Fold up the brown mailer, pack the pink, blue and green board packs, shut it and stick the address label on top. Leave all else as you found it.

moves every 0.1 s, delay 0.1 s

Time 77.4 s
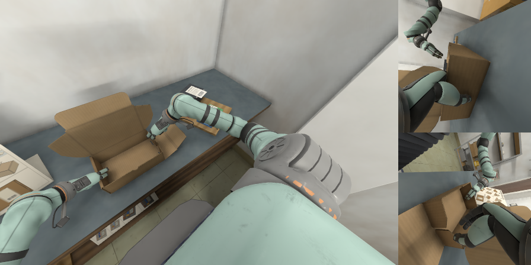C551 R463619340468591526428495430020t513523604i517556605m504555605e560596329 L409640298477584549422515439007t511462604i517444605m504441604e404605192

R530494541485496502500e507486508
R530495541486497502500
R530499540486497502500
R528504538487497502500
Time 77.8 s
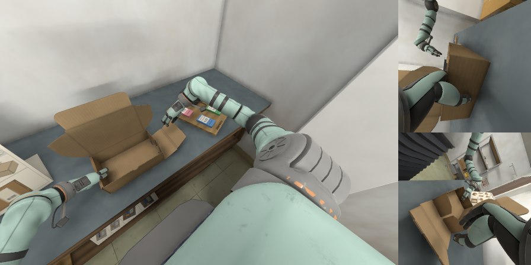C552 R476616357465594503433477429020t513523604i517556605m503555605e564590333 L409640298477584549422515439007t511462604i517444605m504441604e404605192

R519517526491497502500
R509531513494498502500
R502538504496499502500
R500537499498500501500
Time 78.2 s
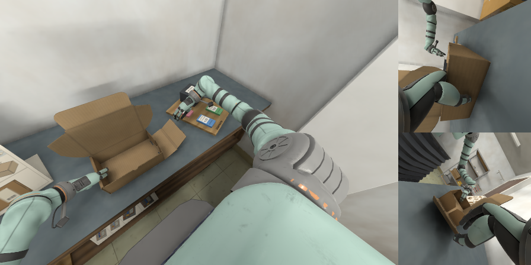C552 R485623368461591487437463431020t513523604i517556605m503555605e558588335 L409640298477584549422515439007t511462604i517444605m504441604e404605191

R499523498
hold
hold
Rm500503501
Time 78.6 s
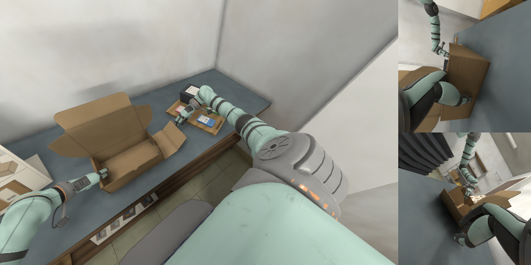C552 R485634368460590485438461432019t513523604i517556605m503553605e554592333 L409640298477584549422515439007t511462604i517444604m504441604e404605191

R500500497t500497500i500502500m500507501
R506504489500503500500t500492500i500508500m500514500
R510506480499506500500t500487500i500513500m501518500
R501495479498504501500t500483500i500517500m501524500
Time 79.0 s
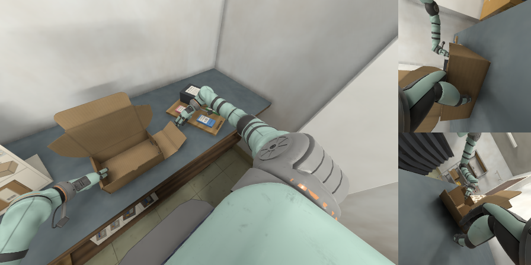C552 R486635366460590486437461433024t512520604i518558605m503556604e557593332 L409640298478584549422515439007t511462604i517444604m504441604e404605191

R487483481497500502500t500483500i500521499m501529498
R478479482495499502500i500514499m501528497
R475479481494499503500i500506500m501520497
R475481481494499504500i500499500
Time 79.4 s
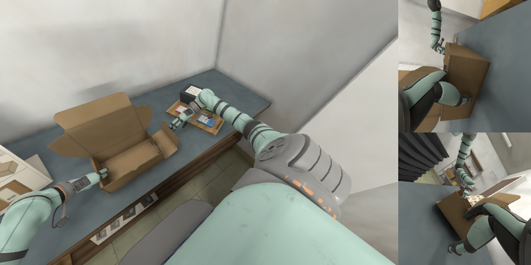C552 R482629359457589483435456437067t512502605i518579605m504585603e561595329 L409640298477584549422515439007t511462604i517444604m504441604e404605192

R476481481495498505500m500502500
R476483481495498505500m500498501
R474485480496499505500m499496502
R473489479497500504500m499493502
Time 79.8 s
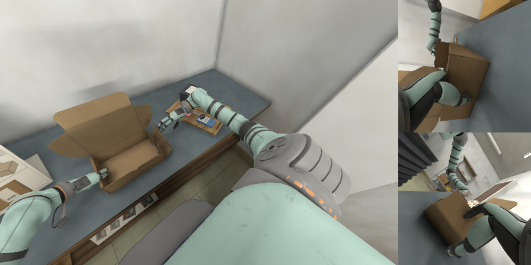C552 R472622350452584475440447440073t512500604i517578605m504592602e558597329 L409640298477584549422515439007t511462604i517444605m504441604e404605192

R473494478497500503500m499493502
R473502479m499493502
R474509480m500494502
R479514483m500495501
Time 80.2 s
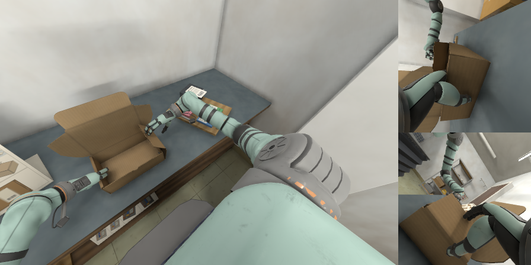C552 R459620341448581471442442442069t512500604i518578605m503583605e551601327 L409640298477584549422515439007t511462604i517444605m504441604e404605192

R485517487501500500500 Lt501490496
R491518491504500496500i500500501
R495516495506501492500
R498508498505502494500
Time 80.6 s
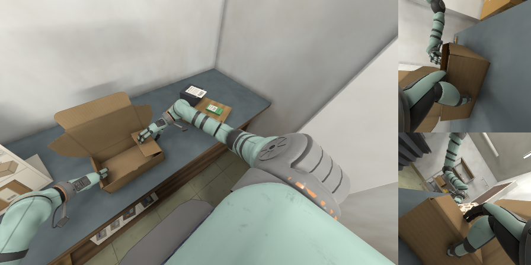C552 R452627335450582473441445441066t512500604i517579605m503578605e546604324 L409640298478584549422515439007t511462604i517444605m504441604e404605192

R500502499
hold
hold
R500502498503500496500t500503500i500501500m500498500
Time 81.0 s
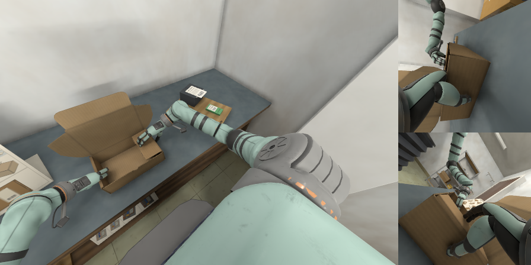C552 R452629335454586477438451439067t513499604i517579606m503578606e546604324 L409640298478584549422515439007t511462604i517444605m504441604e404605192

R499505496507501492500t500506500i500502500m500495500 L501504500501500501500
R499505497508502491500
R500504499507502492500t501507501i500497501m500499500
R500504500506501493500t501507501i500495501m500499500
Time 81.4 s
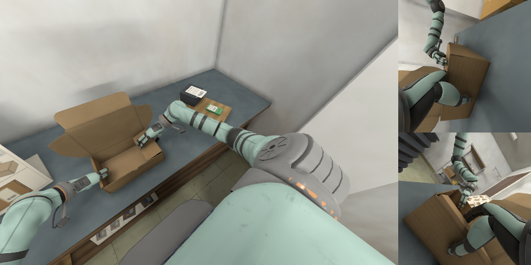C552 R452631334462591485433461437064t512502604i517581606m503576605e547603325 L409640298478584550422515439007t511462604i517444605m504441604e404606192

R500505500506501493500t502507500i500494500m500498499
R500505499508502493500t501505500m500497500
R501505499509502494500t501505500m500498500
R501504500510502496500t501506500i500496500m500498500
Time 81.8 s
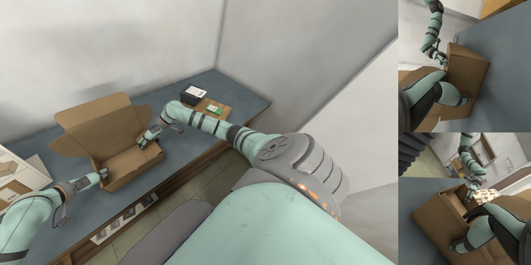C552 R452634335472596496428476435056t512507605i517577606m503574605e547601327 L409640298478584549422515439007t511462604i517444605m504441604e404606192

R501504500511502497500i500496500m500497500
R501503500507501499500t501505500i500496500
Rt500505500i500495500m500497500
Rm500497500
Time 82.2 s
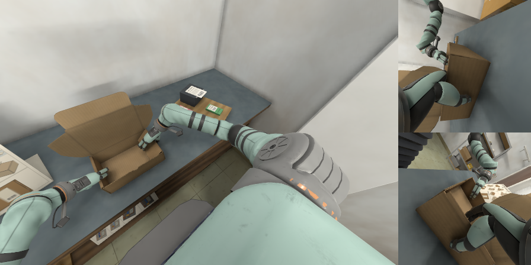C551 R453636335476597509425488435049t513511605i517574606m503572605e548601327 L409640298478584549422515439007t511462604i517444605m504441604e404606192

Rt500506500i500495500m500497500
Rt500508499i500495500m500497500
Rt501509499i500494500m500496500
R500501500503500499500t501511498i500494499
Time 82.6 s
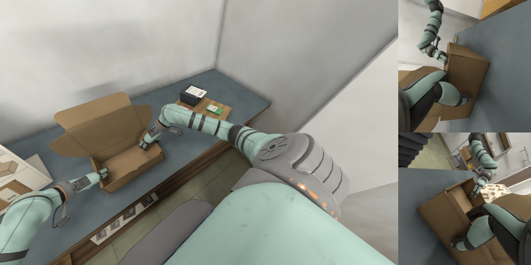C552 R453636335476597510425488434046t513511605i518571606m503569605e548601327 L409640298478584549422515439007t511462604i517444605m504441604e404606192

R500503499508501499500t501512498i500493499m500496499
R500503499510502499500t501514498i500492499m500495499
R501504499510503498500t501515497i500492499m500495499
R500504499510503498500t501516497i500492499m500495499
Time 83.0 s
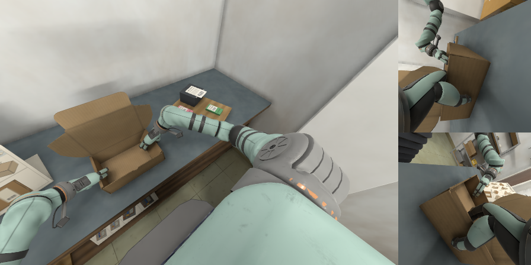C552 R453637336478596519424495435038t513515604i518566605m503564605e549601327 L409640298478584549422515439007t511462604i517444605m504441604e404606192

R500504499510503499500t502516497i500492499m500495500
R500504500510503499500t503517496i500493499
R500503500510503499500t503518496i499493499m500496500
R499502499507502500500t503519495i499493499m500496499
